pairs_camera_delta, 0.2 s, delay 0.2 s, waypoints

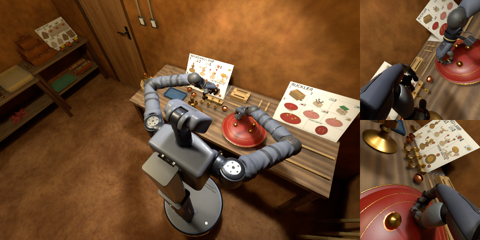R 435 -14 1282, 12 59 80, -29 -75 60, 2, tips 29 43 119, 23 57 124, 5 63 125, -10 43 56, -22 42 51. L 205 -154 1148, 12 59 80, -89 42 -17, 29, tips 16 -17 107, 17 -77 108, 6 -44 74, -10 -40 66, -21 -39 60. Base. Camera 1165, -12 -59 -80

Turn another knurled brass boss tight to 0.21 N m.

R: position x=+7 y=+0 z=-1 rotation rx=+1.6 ry=+8.2 rz=+10.9 grip=-2 thumb thumb_x=-10 thumb_y=+15 thumb_z=-5 index index_x=-2 index_y=-12 index_z=-4 middle middle_x=+0 middle_y=-18 middle_z=-7 ring ring_x=+0 ring_y=+0 ring_z=+0 little little_x=+1 little_y=-1 little_z=+1 | L: position x=+1 y=+0 z=+1 rotation rx=-0.2 ry=-0.1 rz=-0.4 thumb thumb_x=+0 thumb_y=+1 thumb_z=+0 index index_x=+0 index_y=+0 index_z=+0 middle middle_x=+0 middle_y=+0 middle_z=+0 ring ring_x=+0 ring_y=+0 ring_z=+0 little little_x=+0 little_y=+0 little_z=+0
